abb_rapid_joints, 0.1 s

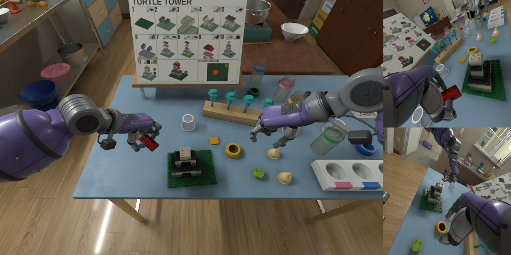R joints 56 66 -35 119 90 -66 -32, 412 -199 928, 0 0 -100, 34 94 0, 26, tips 16 19 124, 15 75 125, 7 43 74, -10 40 66. L joints 61 55 -53 114 61 -54 6, 457 138 853, -6 -7 -100, -72 69 -1, 16, tips 19 -25 107, 17 -67 108, 6 -45 63, -10 -43 56. Torso joints 438. Base. Head 0 52. Camera 158 0 1314, 62 0 -79, 0 -100 0
T_ROB_R: MoveAbsJ [56.1,65.7,-35.4,119.0,89.6,-65.9,-31.9], vmax, fine, tool0;
T_ROB_R: g_MoveTo 25.7;
T_ROB_R: Set_thumb [15.5,18.6,124.0];
T_ROB_R: Set_index [14.8,75.2,125.4];
T_ROB_R: Set_middle [6.6,43.5,73.8];
T_ROB_R: Set_ring [-9.9,40.4,65.6];
T_ROB_L: MoveAbsJ [61.0,54.6,-52.9,113.8,61.1,-54.2,6.5], vmax, fine, tool0;
T_ROB_L: g_MoveTo 15.9;
T_ROB_L: Set_thumb [18.9,-25.3,107.2];
T_ROB_L: Set_index [17.2,-67.0,107.9];
T_ROB_L: Set_middle [6.4,-45.4,62.5];
T_ROB_L: Set_ring [-9.9,-43.4,56.1];
Set_torso [438.1];
Set_base [0.0,0.0,0.0];
Set_head [0.0,52.1];

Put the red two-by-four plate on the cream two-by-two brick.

T_ROB_R: MoveAbsJ [56.0,65.8,-35.3,119.0,89.7,-65.8,-32.0], vmax, fine, tool0;
T_ROB_R: g_MoveTo 25.9;
T_ROB_R: Set_thumb [15.9,18.9,124.0];
T_ROB_R: Set_index [14.8,75.1,125.4];
T_ROB_R: Set_middle [6.6,43.6,73.5];
T_ROB_R: Set_ring [-9.9,40.4,65.1];
T_ROB_L: MoveAbsJ [60.2,53.0,-51.5,119.9,51.6,-59.5,22.2], vmax, fine, tool0;
T_ROB_L: g_MoveTo 0.8;
T_ROB_L: Set_thumb [19.6,-40.3,100.2];
T_ROB_L: Set_index [19.7,-53.6,101.6];
T_ROB_L: Set_ring [-9.9,-43.5,56.0];
Set_head [-0.1,51.9];
